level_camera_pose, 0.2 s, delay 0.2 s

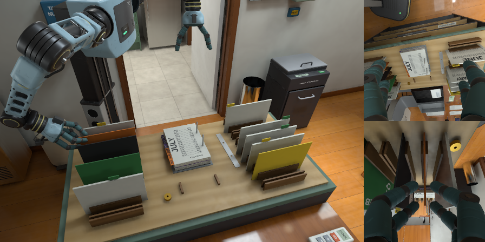R -384 619 626, 68 71 19, -26 0 97, 17, tips 19 -17 131, 19 16 131, -19 17 131, -19 -16 131. L 40 395 934, 1 97 -23, 100 0 6, 112, tips 19 66 131, 19 -66 131, -19 -66 131, -19 66 131. Base. Camera 768, -1 65 76, 100 2 0
R404655407568571519474500597017t500500500i500500500m500500500r500500500 L510599484501597477600500506112t500500500i500500500m500500500r500500500 B500500500

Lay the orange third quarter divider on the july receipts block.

R406657407568571518475500597017t500499500i500501501
